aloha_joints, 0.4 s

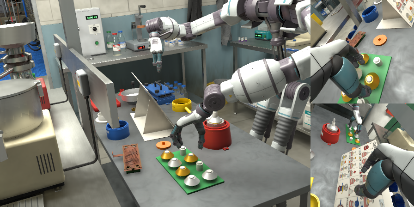R joints 50 66 -34 118 88 -69 -20, 571 -279 302, 0 0 -100, 50 86 0, 26, tips 22 26 153, 22 90 155, 9 54 92. L joints 83 59 -95 93 88 -33 -16, 702 283 94, 0 0 -100, -69 72 0, 69, tips 21 -14 153, 33 -103 155, 9 -103 155. Torso joints 543. Base. Camera 1265 1349 716, -35 -88 -34, -91 40 -9
[1.456, 1.022, -1.659, 1.625, 1.539, -0.572, -0.275, 0.58, 0.021, -0.014, 0.153, 0.033, -0.103, 0.155, 0.009, -0.103, 0.155, 0.878, 1.149, -0.586, 2.055, 1.538, -1.212, -0.356, 0.22, 0.022, 0.026, 0.153, 0.022, 0.090, 0.155, 0.009, 0.054, 0.092, 0.543, 0.000, 0.000, 0.000]

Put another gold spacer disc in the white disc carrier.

[1.395, 0.982, -1.687, 1.554, 1.551, -0.494, -0.322, 0.58, 0.021, -0.013, 0.153, 0.033, -0.102, 0.155, 0.009, -0.103, 0.155, 0.876, 1.148, -0.587, 2.054, 1.538, -1.211, -0.357, 0.22, 0.022, 0.025, 0.153, 0.022, 0.090, 0.155, 0.009, 0.054, 0.093, 0.543, 0.000, 0.000, 0.000]
